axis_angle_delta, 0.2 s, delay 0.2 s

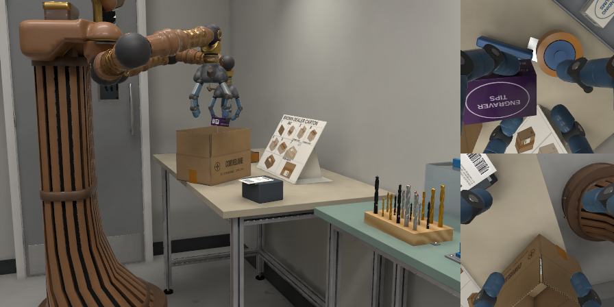R 479 -362 329, 0 0 -100, -61 80 0, 132, tips 0 -76 179, 75 0 179, 0 76 179, -75 0 179. L 622 302 244, -2 8 -100, -3 100 8, 66, tips 0 41 175, 44 5 177, -6 -45 177, -37 0 175. Base. Camera 285 -2208 467, 14 98 -16, 99 -14 0

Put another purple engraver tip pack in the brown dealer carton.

right position: 0.0 0.0 0.0; rotation: -0.43 -0.90 -0.10 0.1; gripper: 13.2; thumb: 0.0 0.0 0.0; index: 0.0 0.0 0.0; middle: 0.0 0.0 0.0; ring: -0.1 0.0 0.0
left position: -3.5 -9.2 3.7; rotation: -0.16 -0.06 -0.98 27.9; gripper: 5.2; thumb: 0.0 0.0 0.0; index: -0.9 -0.6 -0.3; middle: 0.6 0.9 -0.3; ring: 0.1 0.0 -0.1
